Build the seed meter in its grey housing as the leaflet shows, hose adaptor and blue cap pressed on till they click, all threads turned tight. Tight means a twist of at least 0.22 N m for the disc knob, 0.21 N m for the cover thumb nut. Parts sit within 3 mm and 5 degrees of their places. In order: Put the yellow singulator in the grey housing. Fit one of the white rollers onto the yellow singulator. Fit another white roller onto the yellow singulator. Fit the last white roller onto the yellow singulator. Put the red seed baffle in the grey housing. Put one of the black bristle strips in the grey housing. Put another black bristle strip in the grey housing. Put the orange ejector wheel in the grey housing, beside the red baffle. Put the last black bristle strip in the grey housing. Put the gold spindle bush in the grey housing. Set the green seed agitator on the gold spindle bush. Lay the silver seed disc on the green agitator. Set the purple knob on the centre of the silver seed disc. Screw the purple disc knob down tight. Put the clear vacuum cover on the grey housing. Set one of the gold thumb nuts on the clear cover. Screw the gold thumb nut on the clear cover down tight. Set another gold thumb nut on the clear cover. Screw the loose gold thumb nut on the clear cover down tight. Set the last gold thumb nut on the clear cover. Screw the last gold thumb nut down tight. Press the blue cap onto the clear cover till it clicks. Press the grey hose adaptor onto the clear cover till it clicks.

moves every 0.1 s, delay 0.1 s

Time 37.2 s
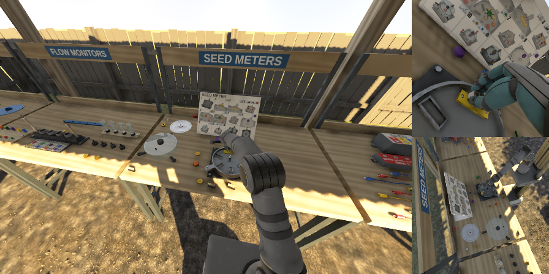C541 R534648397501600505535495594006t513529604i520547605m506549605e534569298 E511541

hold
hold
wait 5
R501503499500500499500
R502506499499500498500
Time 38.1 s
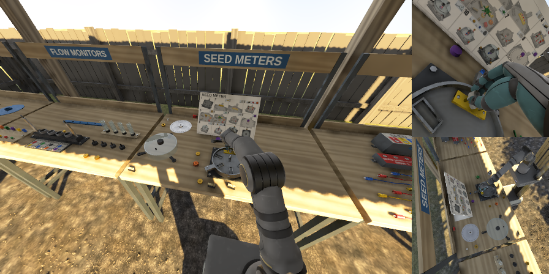C541 R534648397502600505535495593006t513529604i520547605m506549605e534569298 E511541

R502508499
R501508500
R501508500500500499500
R500509500
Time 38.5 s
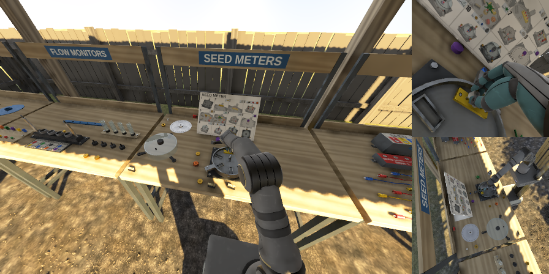C541 R534651397504600504535495594006t513529604i520547605m506549605e533571299 E511541

R501508500
R501506500
hold
hold
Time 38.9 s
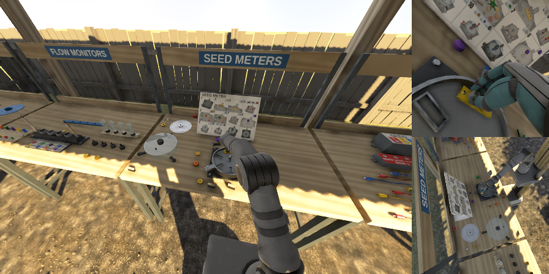C541 R534653397504600504535495594006t513529604i520547605m506549605e532572300 E511541

hold
Rt502511497i499495499m499494498
Rt501504499i500498499m500498499
Rt500499500i500501500m500501500
Rt500499500
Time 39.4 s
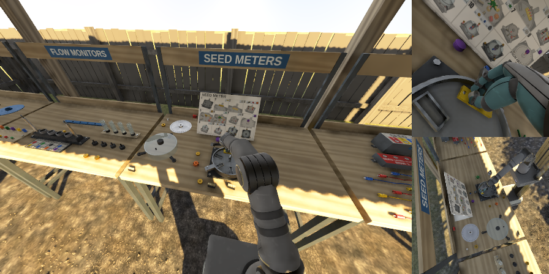C541 R534653397504600504535495594007t513528605i521548605m506549606e532572300 E511541

Rt500498500i500502500m500502500
Rt500498500i500503500m500502500
Rt500495500i500506500m500506500
Rt500496500
Rt500498500
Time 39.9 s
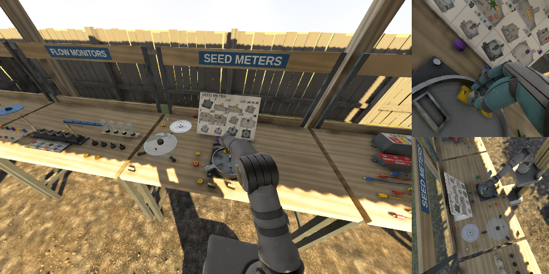C541 R534653397504600504535495594016t512524605i520553605m506554606e532572300 E511541

Rm500501500
hold
R501492499
R501485499t500498500i500502500m500501500
R501481500t500496500i500504500m500503500
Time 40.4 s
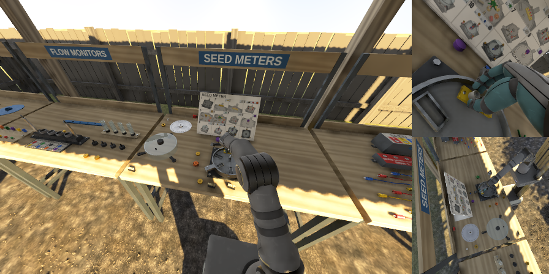C541 R534652397504600504535495593020t512523605i520555605m506556606e532571299 E511541

R501484500
R501490500
hold
hold
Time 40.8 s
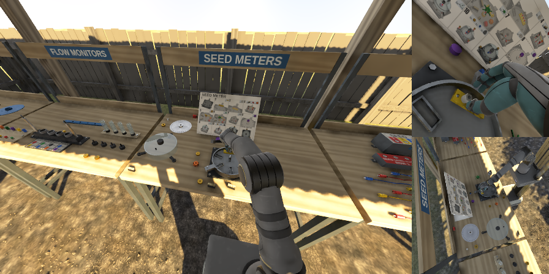C541 R534647397504600504535495593027t512519605i521559605m506559606e533569298 E511541

hold
R501499500
R501494500e503495501
R501486500e503486501
R501476500e503477500
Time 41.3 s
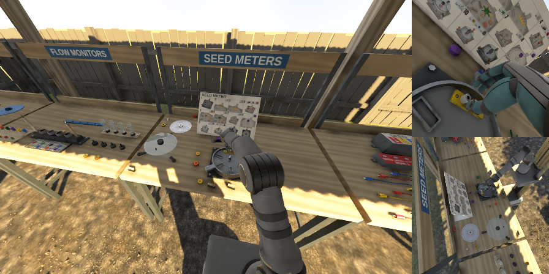C541 R534647397504600504535495594027t512519605i521559605m506559606e534569298 E511541

R501471500e501473500
R500470500e501472499
R500473500e500473500
R501481500e499479501
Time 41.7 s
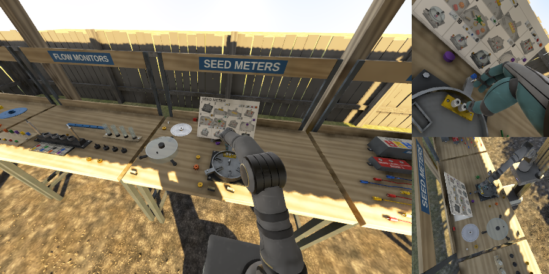C541 R534646397504600504535495594027t512519605i521559605m506559606e534569298 E511541

hold
hold
hold
hold
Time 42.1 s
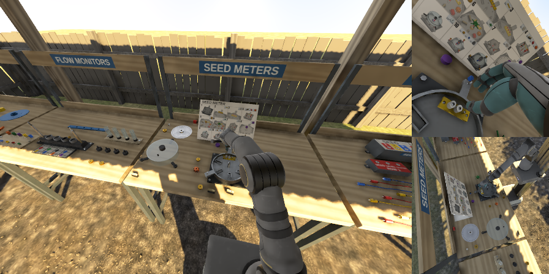C541 R534648397504600504535495594027t512519605i521559605m506559606e534569298 E511541

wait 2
B500504500
B500512500
R500499500 B500523500
R498499500 B500534500
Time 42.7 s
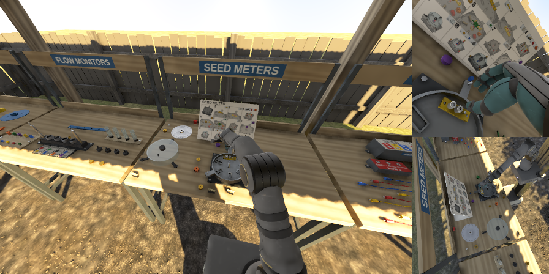C541 R534647397504600504535495594027t512519605i521559605m506559606e532569299 E511541

B500544500
B500552500
B500560500
B500566500
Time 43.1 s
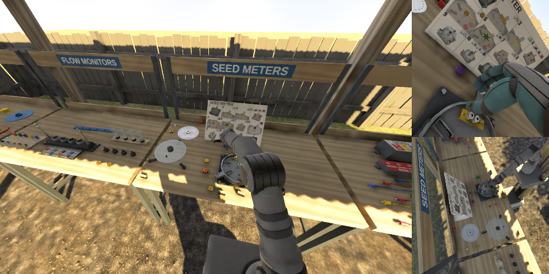C541 R534647397504600504535495594027t512519605i521559605m506559606e530569299 E511541

B500571499
B500574499
B500576500
B500575500
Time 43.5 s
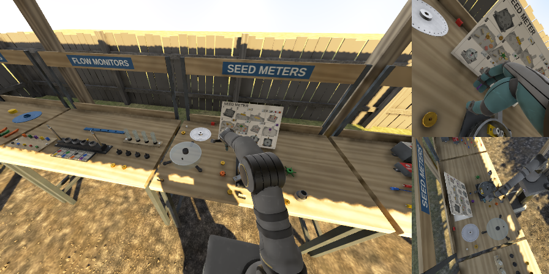C541 R534647397504600504535495594027t512519605i521559605m506559606e534569298 E511541

B500573500
B500570499
B500565500
B500558500
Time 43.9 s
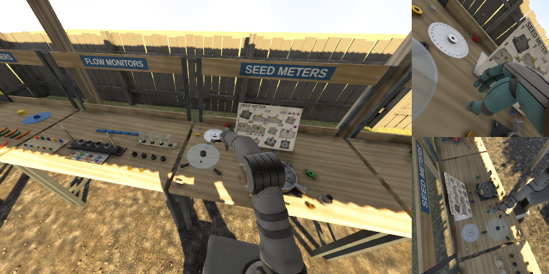C541 R534647397504600504535495594027t512519605i521559605m506559606e534569298 E511541

B500550500
B500541500
B500531500
B500520500
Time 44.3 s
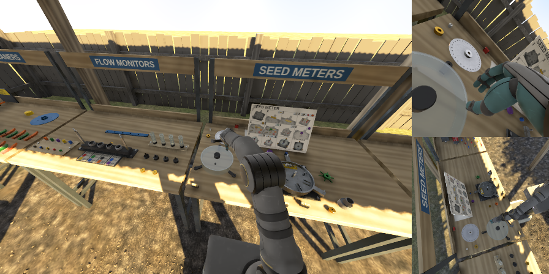C541 R535647397505600504535495593027t512519605i521559605m506559606e533569298 E511541

B500509500
B505502500
B515500500
B528500500
